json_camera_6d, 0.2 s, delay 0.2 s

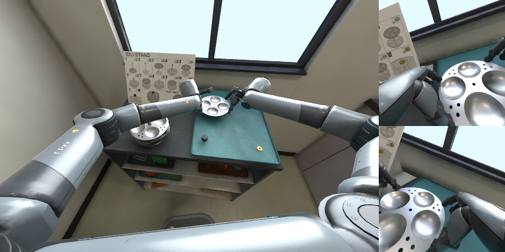R 230 -124 744, -30 61 74, 10 -75 66, 61, tips 14 -5 123, 29 101 125, 6 44 70, -13 40 62. L 63 -122 750, 31 60 74, 11 75 -65, 67, tips 15 12 122, 28 -100 125, 6 -43 69, -13 -41 62. Base. Head -5 50. Camera 545, 0 -64 -77
{"right": {"position": [0.230, -0.124, 0.744], "rotation": [-0.948, -0.272, -0.164, 0.101, -0.748, 0.656], "gripper": 0.061, "thumb": [0.014, -0.005, 0.123], "index": [0.029, 0.101, 0.125], "middle": [0.006, 0.044, 0.070], "ring": [-0.013, 0.040, 0.062]}, "left": {"position": [0.063, -0.122, 0.750], "rotation": [0.943, -0.289, -0.167, 0.114, 0.748, -0.654], "gripper": 0.067, "thumb": [0.015, 0.012, 0.122], "index": [0.028, -0.100, 0.125], "middle": [0.006, -0.043, 0.069], "ring": [-0.013, -0.041, 0.062]}, "base": [0.000, 0.000, 0.000], "head": [-0.091, 0.872]}

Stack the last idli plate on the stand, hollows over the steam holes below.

{"right": {"position": [0.185, -0.145, 0.684], "rotation": [-0.948, -0.273, -0.164, 0.102, -0.748, 0.656], "gripper": 0.046, "thumb": [0.017, -0.001, 0.124], "index": [0.029, 0.097, 0.126], "middle": [0.006, 0.044, 0.070], "ring": [-0.013, 0.040, 0.062]}, "left": {"position": [0.024, -0.143, 0.688], "rotation": [0.945, -0.276, -0.177, 0.096, 0.749, -0.655], "gripper": 0.053, "thumb": [0.017, 0.009, 0.122], "index": [0.029, -0.100, 0.125], "middle": [0.006, -0.043, 0.069], "ring": [-0.013, -0.041, 0.062]}, "base": [0.000, 0.000, 0.000], "head": [-0.091, 0.873]}
